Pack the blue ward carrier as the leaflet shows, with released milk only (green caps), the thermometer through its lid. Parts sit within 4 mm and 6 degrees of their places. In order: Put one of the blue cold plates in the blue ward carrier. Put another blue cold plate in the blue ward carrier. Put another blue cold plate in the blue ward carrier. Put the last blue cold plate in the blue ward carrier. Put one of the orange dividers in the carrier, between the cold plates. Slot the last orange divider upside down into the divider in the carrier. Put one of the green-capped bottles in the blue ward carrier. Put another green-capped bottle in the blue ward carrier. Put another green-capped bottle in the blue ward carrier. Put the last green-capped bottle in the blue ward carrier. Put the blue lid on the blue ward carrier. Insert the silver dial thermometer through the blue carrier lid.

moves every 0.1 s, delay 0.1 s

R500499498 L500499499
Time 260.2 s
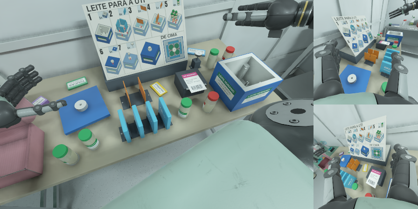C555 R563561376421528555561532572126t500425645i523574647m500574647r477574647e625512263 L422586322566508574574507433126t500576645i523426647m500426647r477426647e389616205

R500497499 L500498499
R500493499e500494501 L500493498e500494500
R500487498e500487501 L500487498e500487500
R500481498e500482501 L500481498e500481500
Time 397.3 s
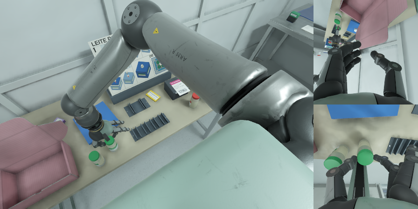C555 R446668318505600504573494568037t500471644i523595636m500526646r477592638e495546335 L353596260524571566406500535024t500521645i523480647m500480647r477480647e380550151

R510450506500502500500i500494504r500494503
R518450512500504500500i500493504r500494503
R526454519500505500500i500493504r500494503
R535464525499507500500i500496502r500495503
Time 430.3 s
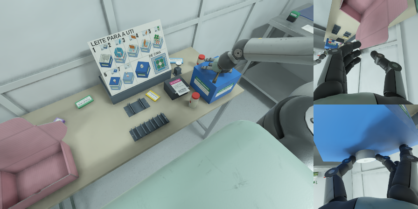C555 R588652416521575563408493540047t500466645i523584642m500531646r477582644e615555322 L352595260524571566406500535024t500521645i523480647m500480647r477480647e379549151

Rt500492500i500507496m500506500r500511493
Rt500492500i500512492m500504500r500511493
Ri500516488r500510493
R501500499t500495500i500512491r500510492
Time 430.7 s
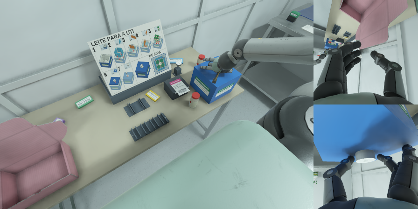C555 R588652416522575563408493540057t500461644i523591638m500537646r477591638e615555322 L352595260524571566406500535024t500521645i523480647m500480647r477480647e379549151

R501498498t500496501r500508493
R499490494r500506495
R497480490500499500500t500500501
R494469485500497498500t500504500
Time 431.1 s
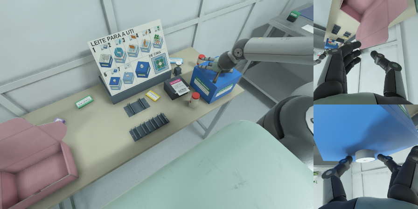C555 R588650415522575563408494540062t500457645i523602629m500537647r477601631e616555321 L352595260524571566406500535024t500521645i523480647m500480647r477480647e379549150

R491463483499493496500t500501500m500498500
R488467488496485490500t500504500
R486475495495478485500t500501500m500499500
R485485501494475483500t500507499i500499501m500490498r500499501
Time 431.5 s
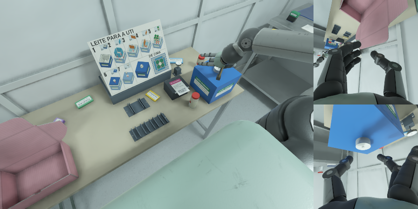C555 R584636410520575563404502528059t500459645i523603629m500536647r477603629e621554314 L352595260524571566406500535024t500521645i523480647m500480647r477480647e379549151

R486492505494474482500t500501500i500500499m500499500r500500499
R487498508494474483500t500501500m500500501
R488500508494474483500t500501500m500504501
R489500508495474482500r500502498
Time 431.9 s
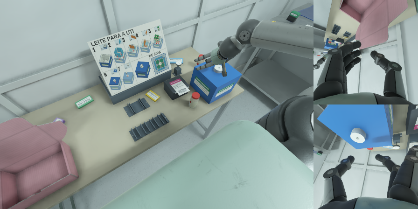C555 R577632412514576563406531484054t500462645i523600632m500533647r477600632e619553317 L352595260524571566406500535024t500521645i523480647m500480647r477480647e379549151

R488500507495474482500i500502498r500502498
R488499508495474483500
R488499509495473483500i500502498
R488500509496473483500r500502498
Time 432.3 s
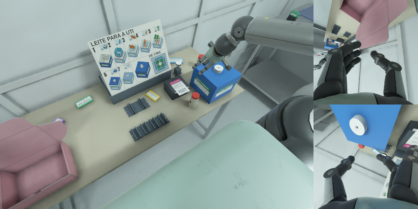C555 R572633415511578562427549452054t500463645i523598633m500535647r477598633e616553321 L352595260524571566406500535024t500521645i523480647m500480647r477480647e379549151

R488501508497473483500i500505495r500505496
R488500508497473483500e490496511
R488500508497473483500e490495511 Le499502501
R488499508498473483500e490495511
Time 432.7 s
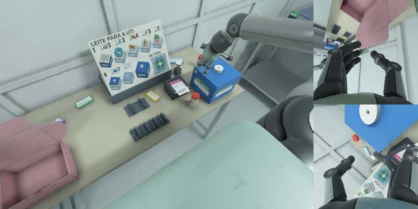C555 R566634419507579561466559427054t500463645i523597634m500535647r477600632e613552325 L352596260524571566406500535024t500521645i523480647m500480647r477480647e379549150

R488500507497472483500r500502498e491498510
R488499509498472483500e490498510
R489501508498473483500
R488500508499472484500r500502498
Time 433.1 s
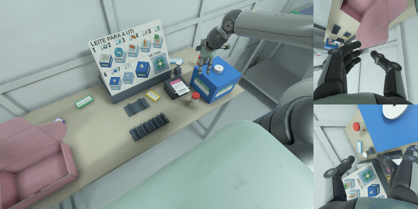C555 R561633423502580560514559420054t500463645i523598633m500535647r477601631e609551329 L352595260524571566406500535024t500521645i523480647m500480647r477480647e379550151

R488500508499472484500r500503497
R488500508499473484500
R488499508500472484500
R488499508500472484500
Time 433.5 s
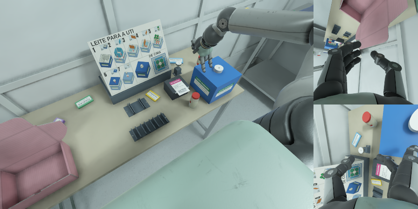C555 R555634427498581558558548434054t500463645i523598633m500535647r477601631e604550333 L352595260524571566406500535024t500521645i523480647m500480647r477480647e379550151

R488500508501472484500
R488501508501472484500e486494510
R489502509501472485500
R487506511501472485500
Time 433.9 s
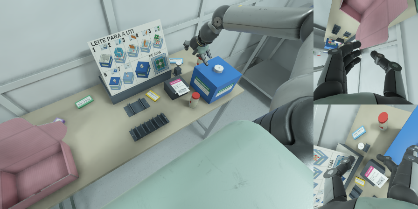C555 R550635431494582557589530466054t500463645i523598633m500535647r477601631e600548336 L352595260524571566406500535024t500521645i523480647m500480647r477480647e379550150

R487514512501472485500
R488527515501474486500
R489538517501478488500e468517517 Le499499501
R491545517501485491500
